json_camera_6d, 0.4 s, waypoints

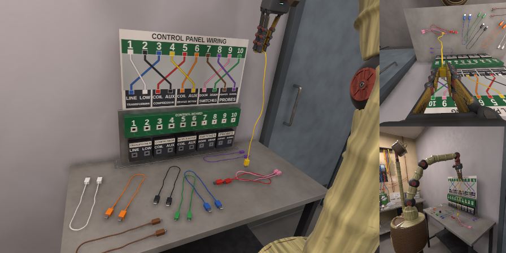R 277 -310 840, -16 80 57, -92 10 -39, 18. Base. Camera 612, 8 -91 -40
{"arm": {"position": [0.277, -0.310, 0.840], "rotation": [0.368, 0.587, -0.721, -0.917, 0.100, -0.387], "gripper": 0.018}, "base": [0.000, 0.000, 0.000]}

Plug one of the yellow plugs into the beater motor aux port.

{"arm": {"position": [0.278, -0.310, 0.840], "rotation": [0.368, 0.587, -0.721, -0.917, 0.100, -0.387], "gripper": 0.000}, "base": [0.000, 0.000, 0.000]}
